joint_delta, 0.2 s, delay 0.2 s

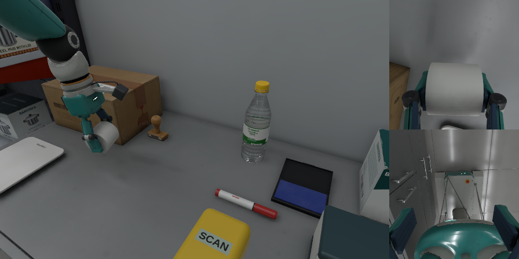R joints -37 41 62 -16 89 39, 484 40 255, 0 0 -100, 0 -100 0, 96. L joints 99 -2 119 17 41 -93, 46 573 90, 13 8 -99, 30 -95 -4, 53. Torso joints 534. Camera 487 265 417, -43 73 -53, 87 50 -2

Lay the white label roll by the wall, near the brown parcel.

L429538380447518792493
